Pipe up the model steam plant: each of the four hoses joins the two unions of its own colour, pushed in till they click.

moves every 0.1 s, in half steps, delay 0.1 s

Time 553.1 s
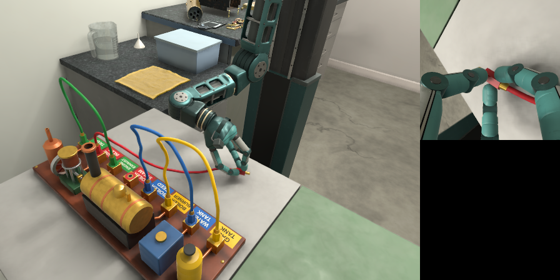C537 R529635395554579471430561537012t500488650i513508651m487508651e537584457

hold
R503496489500508500500
R502492477497518500500
R505496469497528500500
R508502469497534500500
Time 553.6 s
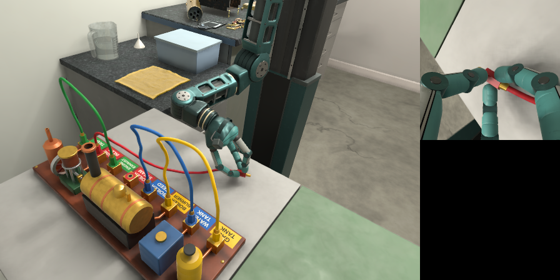C537 R530634390550579464435562544012t500488650i513508651m487508651e540584459

R508516477497528500500
R505530489499518501500
R501528496499510501500
R499520499499508501500
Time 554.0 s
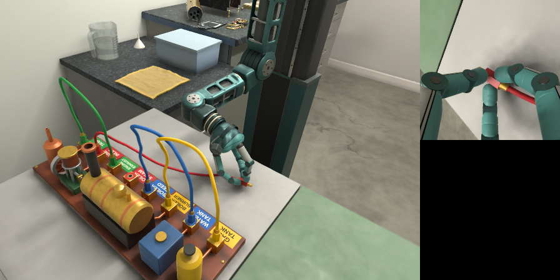C537 R531639387544578456442562553012t500488650i513508651m487508651e543584462

R499510499
hold
hold
hold
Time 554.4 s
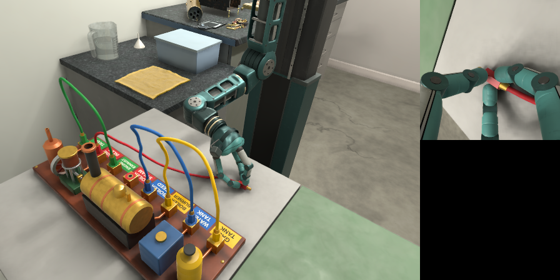C537 R531640387543578455443562554012t500488650i513508651m487508651e544584462

hold
R500502500t500499500m503498498
Rt500495501i501500500m499500500
Rt500491502i506503501m495503501
Rt500490502i507504501m493504501
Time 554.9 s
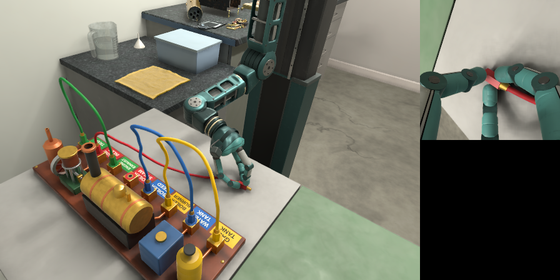C537 R531640387543578455443562554018t500483651i515508651m485509651e544584462

Ri506504501
R500498500
R500496500
R500492500
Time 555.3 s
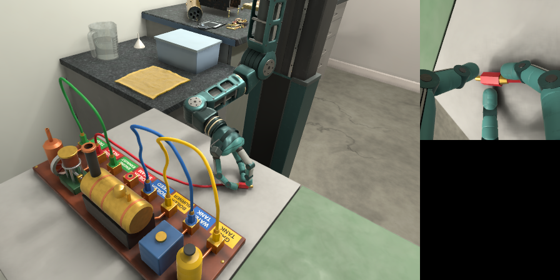C537 R530640386543578455443562554031t500476652i521512652m479512652e544584462

R500486500
R500484500
R501488501
hold
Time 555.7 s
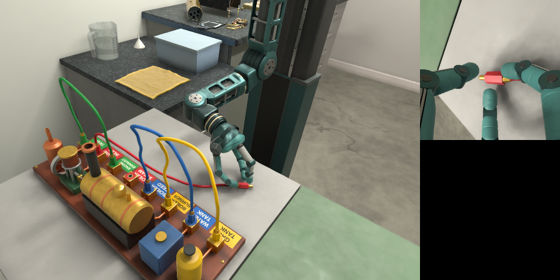C537 R531637387543578455443562554031t500476652i521512652m479512652e545584463

hold
hold
R500500497500492497500
R499500496499482496500
R497502494497476494500
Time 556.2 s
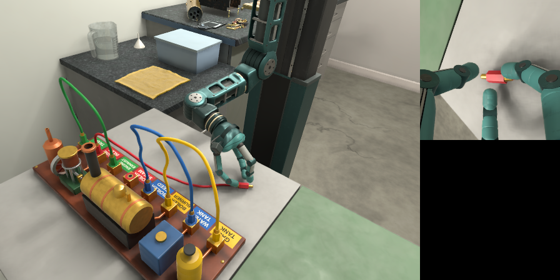C537 R531637386545578457442563551031t500476652i521512652m479512652e542584460

R500506494498474493500
R501512496498472493500
R500514497498472493500
R500514497498476493500
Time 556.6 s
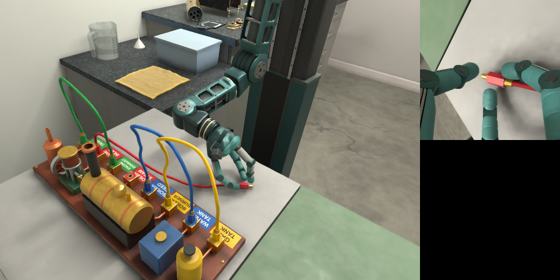C537 R531639386557575465436567538031t500476652i521512652m479512652e532583452

R499512499497480494500
R499508499499486496500
R500506500500492497500
R500504500500496500500
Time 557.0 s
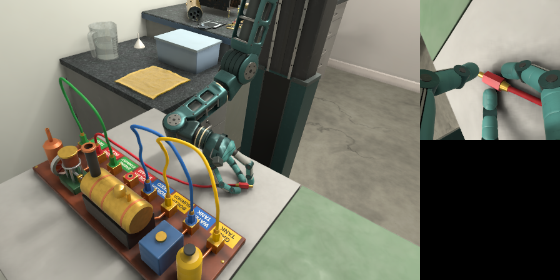C537 R531641385564572472434570529031t500476652i521512652m479512652e526581446

hold
Ri500500501
hold
Rt500503500i499499501m501499501
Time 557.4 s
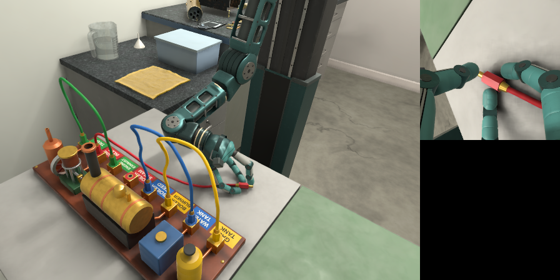C537 R531641386564572472434570528030t500476652i520511652m480512652e526581446

Rt500505500i496498500m503498500
R503504500i496498500
Rt500504500i496498500m504498500
Rt500503499i496498499m503498499
R500502500t500510495i486492492m514492493
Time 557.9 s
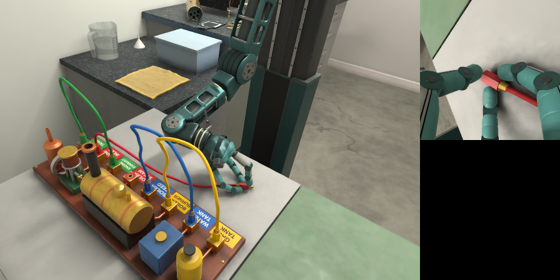C537 R531641386564572472434570528021t500482652i516509653m483510652e526581446

Rt500518490i476486484m523487485
Rt500516491i476486483m524486484
Rt500508495i478487485m522487485
Rt500497502i484491490m517490490
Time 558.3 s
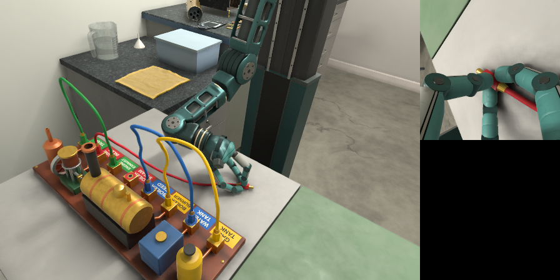C537 R531641386564572473434570528007t500497644i513507650m485508651e526581446

Rt500493504i489494494m512493493
R500502500t500489506i494497497m507496496
Rt500491504i498499499m503498498
hold
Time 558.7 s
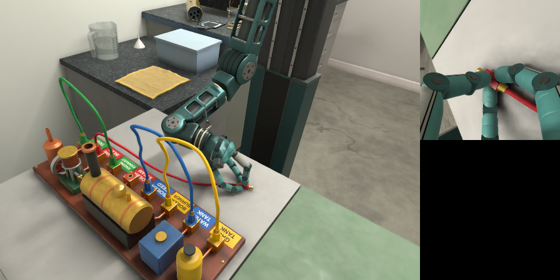C537 R531641386564572472434570528014t500489649i514508651m485509651e526581446

Ri496498499m505497498
Rt500501500i495497498
Rt500502499i494496497m507496497
R500500500t500503499i493496496m508495496
Ri492495496m509495496
Rt500503499i490494495m511494495
Rt500503499
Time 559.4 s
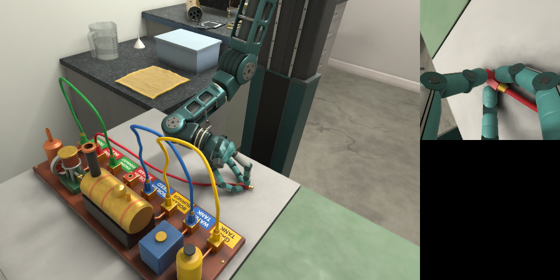C537 R531641386564572472434569528013t500489649i514508651m485509651e526581446

hold
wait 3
R497496494
R496492487
R492492473m511494494
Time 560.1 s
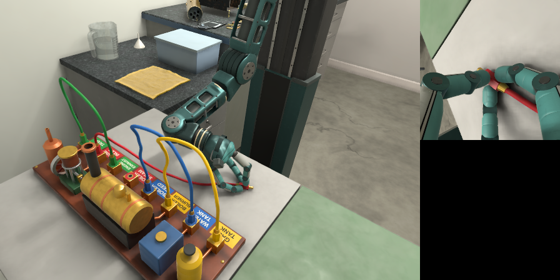C537 R531641385564572472434569528012t500491648i513508651m485509651e525581445

R489494465
R486498459i490494495
R487504462m511494495
R490506470
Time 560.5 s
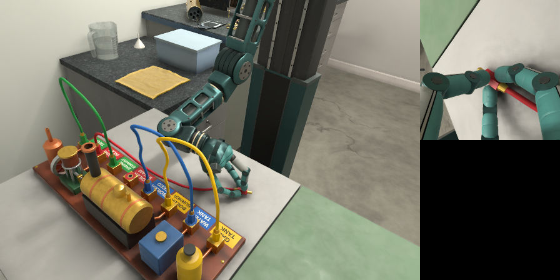C537 R529640377564572473434570528011t500491648i514508651m485509651e520577438

R494506483t500496502i495497498m506497498
R498504493
Ri495497498
hold
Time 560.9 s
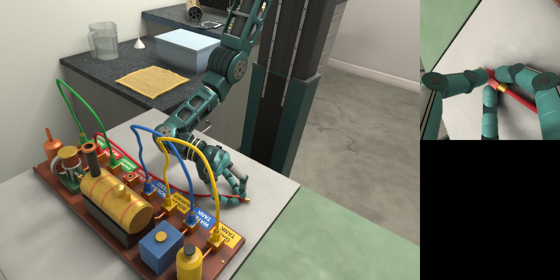C537 R527641374564572473434570528014t500488650i514508651m485509652e517576435

hold
hold
Ri495497498m505497497
Rt500496501i500500499m501499498
R500498500t500491502i504502501m497502500
